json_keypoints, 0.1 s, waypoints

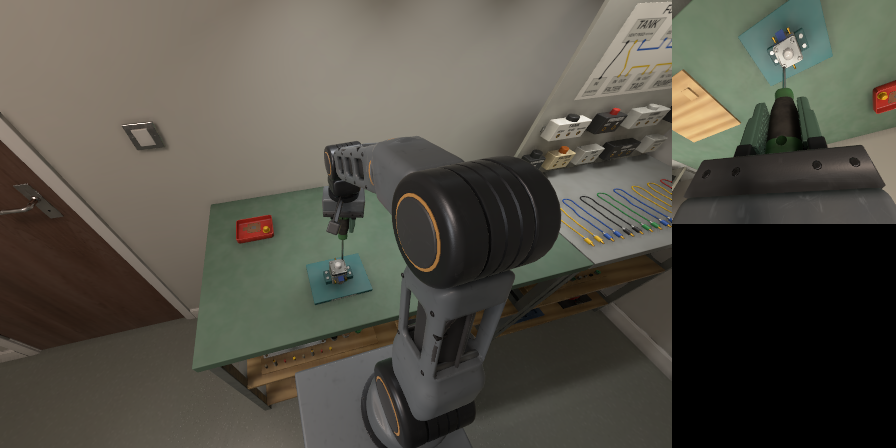R 443 12 234, 0 0 -100, 29 96 -1, 31. Base. Head -15 47. Camera 17 146 715, 66 -18 -73, -26 -97 0
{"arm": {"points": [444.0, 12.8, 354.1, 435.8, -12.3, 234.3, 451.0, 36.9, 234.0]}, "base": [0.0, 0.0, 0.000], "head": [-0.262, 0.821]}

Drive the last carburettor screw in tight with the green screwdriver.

{"arm": {"points": [444.7, 13.1, 349.0, 438.3, -8.6, 229.1, 449.6, 33.7, 228.9]}, "base": [0.4, 0.0, 0.000], "head": [-0.254, 0.817]}
